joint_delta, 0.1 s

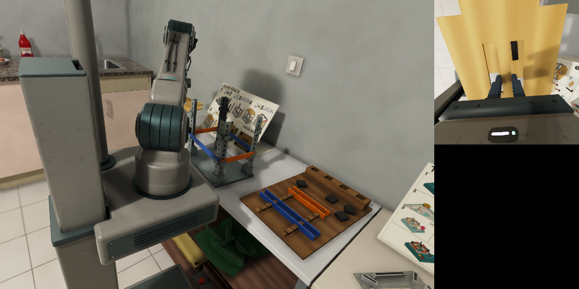R joints -59 56 5 59 -5 65 -40, 382 589 191, 1 0 -100, 97 24 1, 21. Torso joints 597. Base. Camera -148 -513 604, 52 71 -47, 83 -54 11

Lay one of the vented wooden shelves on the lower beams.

R524438501540505525495479 B500500500
